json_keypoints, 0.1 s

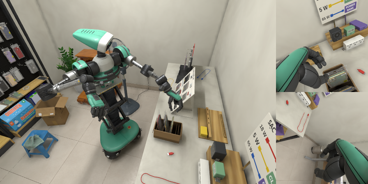R 496 -353 1217, 10 -45 -89, 98 20 1, 19, tips 15 23 124, 15 71 126, 6 43 74, -10 40 66, -21 39 59. L 723 91 1113, 21 -26 -94, -86 -50 -6, 22, tips 15 -28 124, 24 -65 125, 7 -65 125, -10 -40 66, -22 -39 60. Base. Camera 1065 -526 1828, -58 51 -63, 68 73 -5
{"right": {"points": [483.6, -298.5, 1322.8, 476.9, -356.7, 1216.3, 515.5, -348.8, 1216.8], "thumb": [14.6, 22.8, 124.2], "index": [15.5, 71.0, 125.6], "middle": [6.5, 43.4, 74.2], "ring": [-9.6, 40.5, 65.8], "little": [-21.3, 39.1, 59.2]}, "left": {"points": [697.5, 122.5, 1226.0, 705.0, 80.9, 1111.8, 741.2, 102.0, 1114.2], "thumb": [15.2, -28.4, 124.1], "index": [23.6, -65.2, 124.8], "middle": [6.6, -65.5, 125.2], "ring": [-9.8, -40.1, 65.8], "little": [-21.6, -38.9, 59.5]}, "base": [0.0, 0.0, 0.000]}

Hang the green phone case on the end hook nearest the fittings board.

{"right": {"points": [483.6, -298.3, 1322.9, 476.9, -356.6, 1216.3, 515.5, -348.6, 1216.9], "thumb": [14.7, 22.6, 124.2], "index": [15.4, 70.6, 125.6], "middle": [5.7, 43.5, 74.3], "ring": [-9.6, 41.0, 65.1], "little": [-20.8, 39.5, 58.6]}, "left": {"points": [696.8, 120.4, 1201.6, 704.3, 78.8, 1087.4, 740.5, 99.9, 1089.8], "thumb": [15.3, -28.2, 124.2], "ring": [-9.9, -40.0, 65.8], "little": [-21.4, -38.9, 59.6]}, "base": [-0.1, -0.1, 0.000]}
